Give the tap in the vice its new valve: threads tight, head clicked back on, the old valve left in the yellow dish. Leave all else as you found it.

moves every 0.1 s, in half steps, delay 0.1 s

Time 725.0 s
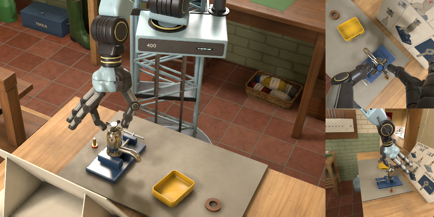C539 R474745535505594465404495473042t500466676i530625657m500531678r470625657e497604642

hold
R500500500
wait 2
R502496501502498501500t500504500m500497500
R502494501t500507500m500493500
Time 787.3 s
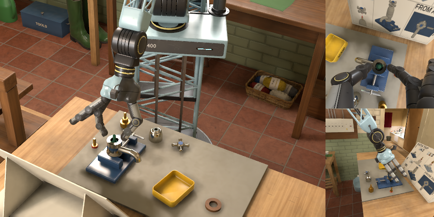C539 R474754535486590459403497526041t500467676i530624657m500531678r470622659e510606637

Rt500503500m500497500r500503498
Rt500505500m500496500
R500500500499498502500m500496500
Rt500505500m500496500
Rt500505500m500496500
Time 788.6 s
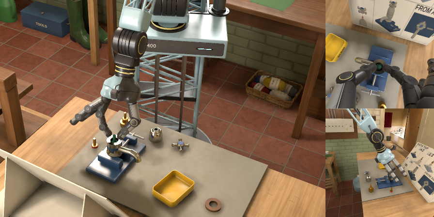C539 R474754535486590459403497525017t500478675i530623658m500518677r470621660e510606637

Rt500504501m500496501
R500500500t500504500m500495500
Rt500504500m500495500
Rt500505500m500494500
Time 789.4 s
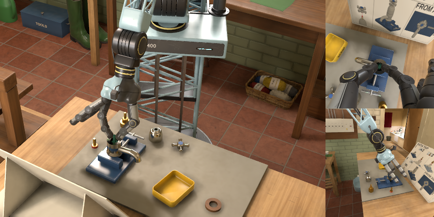C539 R475755535486590459403497526006t500483676i530623658m500513678r470620661e509606636

Rt500512495i500492506m500481491r500493505
Rt500512495i500492506m500481491r500495503
Ri500492506r500498501
R500498500i500492505r500501499
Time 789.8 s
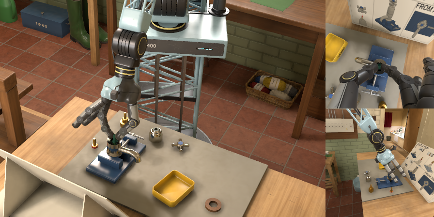C539 R475755535486590459403497526004t500484675i530615665m500512677r470608670e509606636

R500490500i500492505r500503498
R500478500i500492505
R500466500499496502500i500492505
R503462499501494503500i500492504e498486528
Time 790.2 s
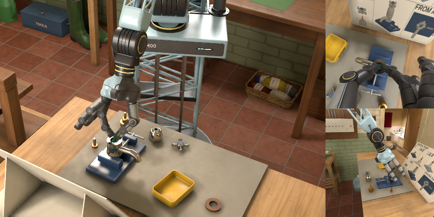C539 R474753535486590459403497526004t500484675i530605671m500512677r470604673e510605637

R512464492501490503500e498488523
R526472481502488501500i500495502r500503498
R553492465503482499500
R573510450503478499500
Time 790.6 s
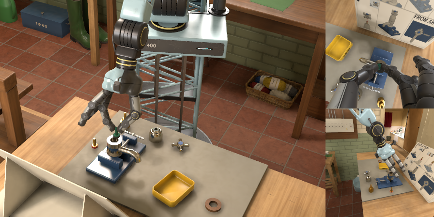C539 R478746533488590459402495519004t500484675i530597675m500512677r470605672e510604641

R586524440503472499500
R592526437501470498500
R595526436499468497500
R597524436498468499500
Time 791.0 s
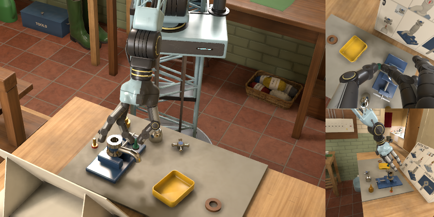C539 R496750521496591459400496500004t500484675i530596676m500512677r470605672e511608631

R595524436498468499500
R592526438496472498500
R574530448497476497500
R557534462497482497500
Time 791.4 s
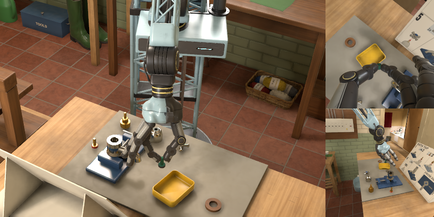C539 R513755510504591459402496481004t500484675i530596676m500512677r470605672e511613624

R531538479497490497500
R512538492
R500524500498498499500
hold
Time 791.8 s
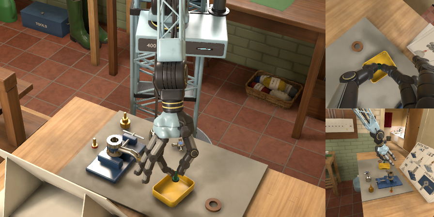C539 R521762505509590458404497473004t500484675i530596676m500512677r470605672e510618616

hold
hold
hold
R496514500
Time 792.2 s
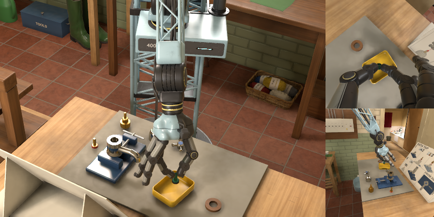C539 R521763505509590458404497472004t500484675i530596676m500512677r470605672e509619616

R494528504
R494542504
R497542503
R499536502
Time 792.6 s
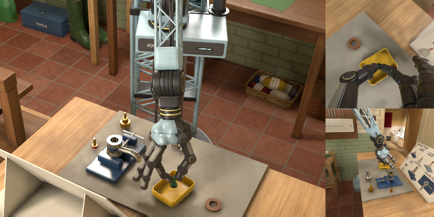C539 R520770506509590458404497472004t500484675i530596676m500512677r470605672e508622612

R500524500
R500512500
hold
hold
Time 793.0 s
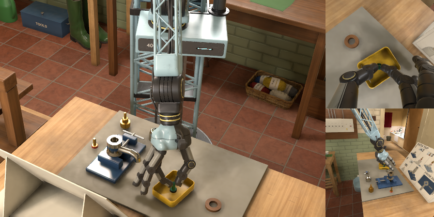C539 R520773505509590458404497472004t500484675i530596676m500512677r470605672e507623610

Rt500509496i500499500m500486494
R498500499500498500500t500503499m500495498r500501499
Rt500499500i500501500m500501500r500501500
Ri500501500r500501500
R500502500t500499500
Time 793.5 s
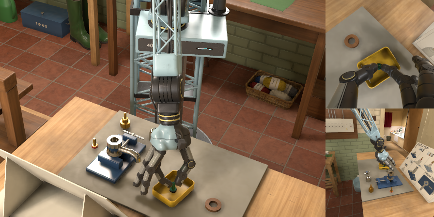C539 R520773505510590458404497471007t500483675i530596676m500513678r470604673e506623610

R500498500t500499500m500501500
R500480500t500497500i500502499m500503500r500501499
R497460503t500492500i500511494m500509500r500508495
R486448511t500489500i500517490m500511500r500508495
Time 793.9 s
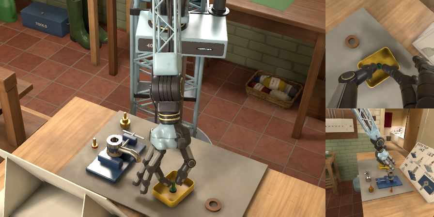C539 R520771505510590458404497471011t500481675i530597675m500515678r470604673e506623611

R470448522t500492500i500516490r500515490
R445454539t500496500i500515490r500510493
R425460554500498500500i500511492r500506495
R413464562502496501500i500509493r500505495
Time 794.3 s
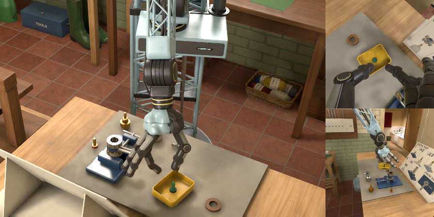C539 R512761511509590458404497472029t500472676i530616663m500525678r470616664e504616619

R412466563i500506495r500508493
R412466563503496499500e458470564
R409464564501496498500e463472567
R407462565501496498500i500501499r500502498e463474567
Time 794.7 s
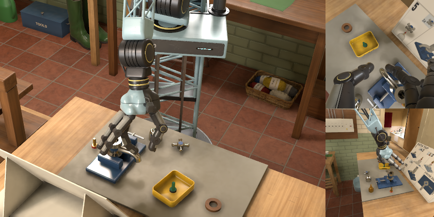C539 R494754523510590458405497469030t500472676i530624658m500525678r470623658e493610632

R409464566502496501500e463476567
R409464566502496501500e468480565
R409466566502496501500
R409478564
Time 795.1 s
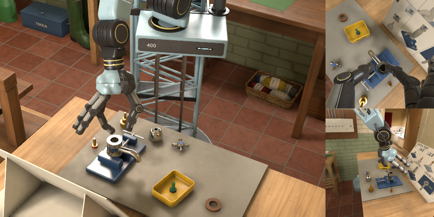C539 R476747537511590459406496466030t500472676i530624657m500525678r470624657e486605646

R412496563503496499500
R425530554
R440558541
R462582525500498500500
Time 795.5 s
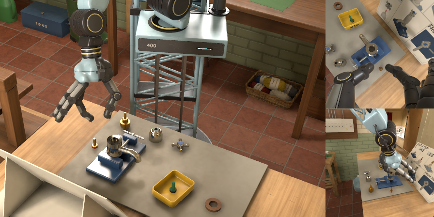C539 R458750549512591460407497464030t500472676i530624657m500525678r470625657e477605653

R481592513
R493580506502498501500
R499556502
R503530499
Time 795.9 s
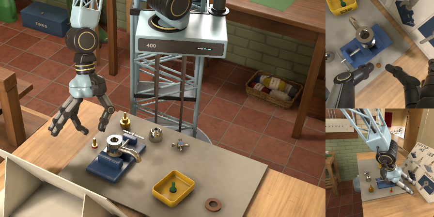C539 R455765551513591460407497463030t500472676i530624657m500525678r470625657e467610648

R502516501
R500508500
R500506500
R500504500
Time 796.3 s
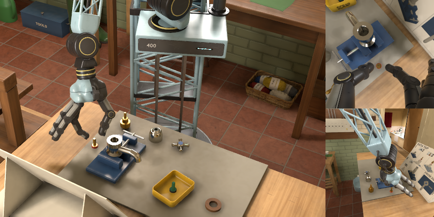C539 R456768551513591460407497463030t500472676i530624657m500525678r470625657e464613646

hold
hold
R501512503t500501500m500499500
R500524504t500504500m500495500
R500528504
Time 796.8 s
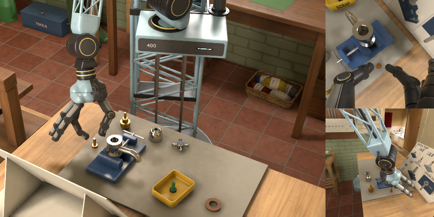C539 R456769551513591460407497463030t500472676i530624657m500525678r470625657e463613645

R499522502t500504500m500495500
Rt500504500m500495500
R500506500t500504500m500495500
Rt500504500m500495500
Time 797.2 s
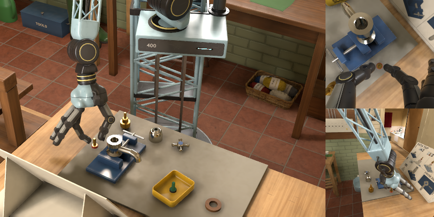C539 R456774551513591461407497463020t500477675i530624657m500520678r470625657e460616644

Rt500504500m500495500
Rt500504500m500495500
Rt500504500m500495500
Rt500504500m500495500
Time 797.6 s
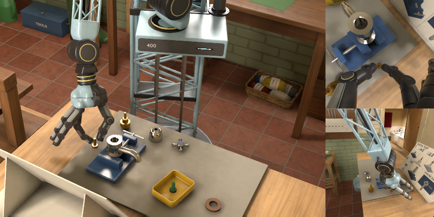C539 R456774551513591460407497463010t500481675i530624657m500514678r470625657e460616644

Rt500501499m500496498
Rt500506498i500495504m500489495r500495504
R500492500500502500500t500511495i500493506m500482491r500493506
R500478500501504498500t500512495i500492506m500481491r500492506
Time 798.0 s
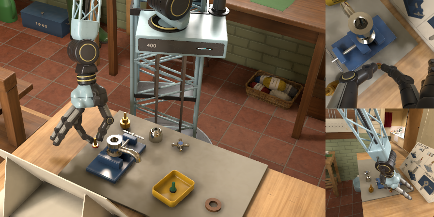C539 R456774551513591460407497463006t500482676i530624658m500512678r470624657e460616644

R505454498501514498500t500513495i500492506m500481491r500492506
R513432491503528499500i500492506r500492506e577458519
R523426482503534499500i500492505r500492505e592456515
R529440476502534501500i500492505r500492505e583466505
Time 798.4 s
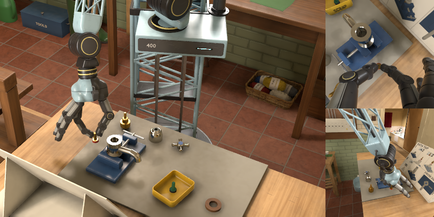C539 R457766551510591460404498472004t500484675i530614665m500511677r470614665e468611646

R530458472502530501500i500492505r500492505e574476496
R532464473502528501500i500492505r500492504e569482494
R532462473500528500500i500492504r500492504e569484494
R532462473500528500500i500491504r500493504e566486495
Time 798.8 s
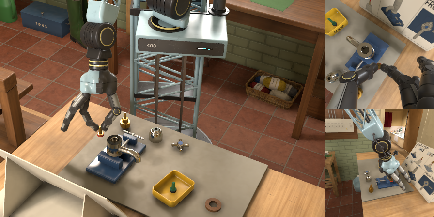C539 R462756546501592460400499494004t500484675i530604671m500511678r470604671e483605647

R533466471499528502500e563490496
R535466472499526502500i500496502r500496503e561492497
R536468470499526502500r500496502e556494497
R535472472497524501500e549496494
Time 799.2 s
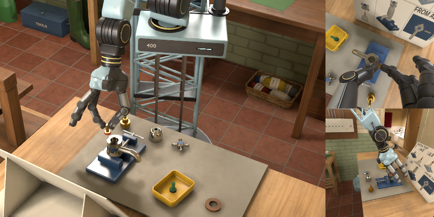C539 R469749540493591460401499513004t500484675i530596675m500511678r470598675e496603646

R529488476497518501500e538500489
R518506484498510504500e526504481
R508520493
R503522499
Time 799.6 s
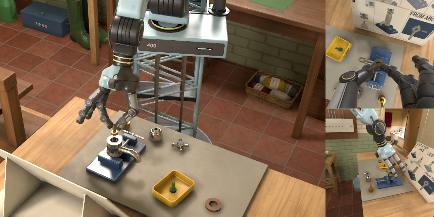C539 R474746535487591460403498526004t500484675i530595676m500511678r470595676e503603644

R499514502
R499508502
R500506500
hold
